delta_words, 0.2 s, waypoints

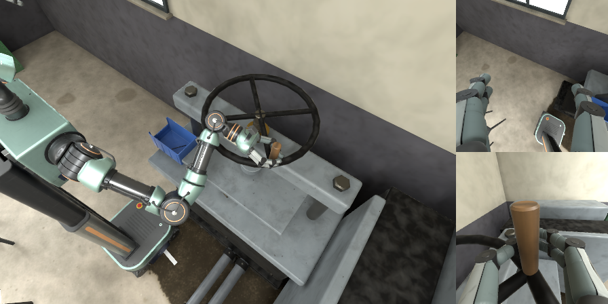R 161 698 403, 85 22 -47, -48 -2 -88, 12, tips 0 -16 145, 12 12 145, -12 13 145. L -875 505 1002, 12 77 62, 97 4 -24, 126, tips 0 75 145, 12 -74 147, -12 -74 147. Camera 1247, 0 85 52, 100 0 0

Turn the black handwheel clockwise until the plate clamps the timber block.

R left 58 up 11 away 5 tipnear 3 cw 2 tipright 7 close 12t500524488i500485493m500486495 L left 2 up 1 near 2 tipaway 0
